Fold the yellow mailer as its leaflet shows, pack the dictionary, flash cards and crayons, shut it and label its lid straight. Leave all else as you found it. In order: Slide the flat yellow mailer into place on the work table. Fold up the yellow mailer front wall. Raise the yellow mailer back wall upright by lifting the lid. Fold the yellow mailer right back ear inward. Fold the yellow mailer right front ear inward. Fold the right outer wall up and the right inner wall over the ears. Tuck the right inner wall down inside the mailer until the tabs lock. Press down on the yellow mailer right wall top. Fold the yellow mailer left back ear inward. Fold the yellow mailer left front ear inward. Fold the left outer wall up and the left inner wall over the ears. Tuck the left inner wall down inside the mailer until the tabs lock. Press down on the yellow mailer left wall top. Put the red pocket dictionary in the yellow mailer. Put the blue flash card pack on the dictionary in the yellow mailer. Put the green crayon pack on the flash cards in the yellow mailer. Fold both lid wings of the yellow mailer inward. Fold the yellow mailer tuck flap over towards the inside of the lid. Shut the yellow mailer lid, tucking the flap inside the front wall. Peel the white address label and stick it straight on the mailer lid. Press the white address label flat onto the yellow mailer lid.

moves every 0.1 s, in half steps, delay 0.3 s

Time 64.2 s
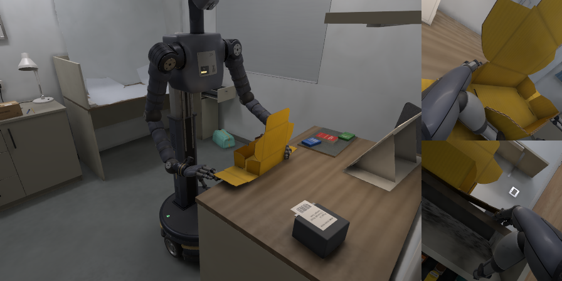C525 R498666489571557458549418471095t515492624i521601625m504603625r488604622l472603603e418615569 L570647531426523437437506577096t515534610i521373610m504375613r488376610l473381590e554615644

R513442471502430512500t500511500i500491500m500488500r500489500 Ll505496493
R523438478501430520500t500511500i500489500m500488500r500489500l500490502
R536436486500430522500t500504500i500491500m500494500r500489500l500488501 Ll505496493
R545438492497430521500t500502500m500495500r500495500l500489500 Lt500499501l505496493
R555442501495432519500t500502500m500497500r500495500l500497500 Ll505496493
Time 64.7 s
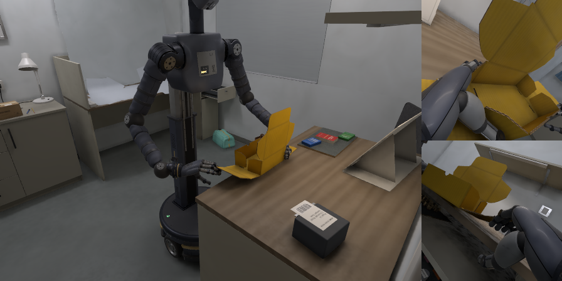C525 R499652484578563502563422503052t515514625i521581626m504581625r488585622l473589609e402609534 L570647530426523437436506577096t514534608i521372609m504375613r488376610l473380590e554615644

R564446509495434517500r500496500l500498500e565470382
R570452521494442515500t500501500i500498500 Li500502501
R574458528494450511500t500501500i500499500 Ll506497494
R574470540488462514500 Lt500501500i500503502l506497494
R574478544481472519500m500502500
